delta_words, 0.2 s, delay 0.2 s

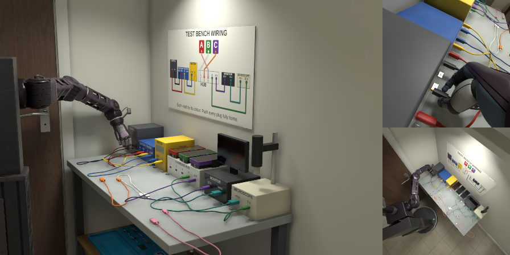R -289 476 1997, 17 93 34, 44 24 -87, 4, tips 10 29 103, 13 52 105, 6 37 53, -9 36 47, -19 35 42. Base. Camera 523, 0 19 98, 100 0 0

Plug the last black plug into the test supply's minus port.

R left 6 down 1 near 4 ccw 1 open 1t500500500i500500500m500500501r500499500l500500501 B500500500
